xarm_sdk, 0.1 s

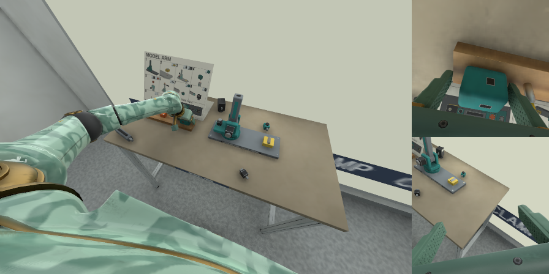R 290 -471 353, 77 40 -50, 61 -69 38, 110. L 586 321 41, 44 0 -90, 1 100 0, 81. Base. Head 21 52. Camera 125 27 580, 57 22 -79, 36 -93 0
right.set_servo_cartesian([289.9, -470.6, 352.7, 142.4, -51.0, 72.4])
right.set_gripper_position(850)
left.set_servo_cartesian([586.3, 321.0, 41.2, -179.9, 26.2, 179.7])
left.set_gripper_position(628)
base.move(0.0, 0.0, 0.0)
head.move(21.0, 52.1)

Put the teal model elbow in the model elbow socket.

right.set_servo_cartesian([289.9, -470.8, 352.6, 142.3, -51.0, 72.4])
left.set_servo_cartesian([586.7, 320.9, 41.6, -179.9, 26.3, 179.7])
left.set_gripper_position(597)
